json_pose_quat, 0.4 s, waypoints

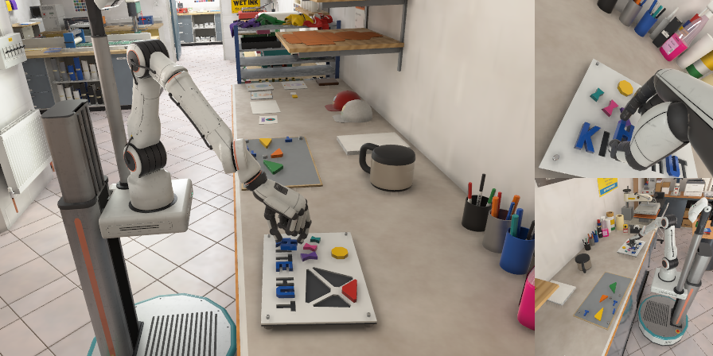R 505 -360 77, 1 0 -100, 96 -28 1, 23, tips 22 38 176, 22 100 178, 9 64 89, -14 60 80, -31 59 72. Base. Camera 378 -1397 764, 6 90 -43, 100 -9 -4
{"arm": {"position": [0.505, -0.360, 0.077], "rotation": [0.003, 0.799, 0.601, 0.003], "gripper": 0.023, "thumb": [0.022, 0.038, 0.176], "index": [0.022, 0.100, 0.178], "middle": [0.009, 0.064, 0.089], "ring": [-0.014, 0.060, 0.080], "little": [-0.031, 0.059, 0.072]}, "base": [0.000, 0.000, 0.000]}

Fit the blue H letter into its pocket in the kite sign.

{"arm": {"position": [0.481, -0.459, 0.069], "rotation": [0.005, 0.758, 0.653, 0.001], "gripper": 0.008, "thumb": [0.022, 0.046, 0.174], "index": [0.023, 0.092, 0.176], "ring": [-0.014, 0.061, 0.080], "little": [-0.030, 0.059, 0.073]}}
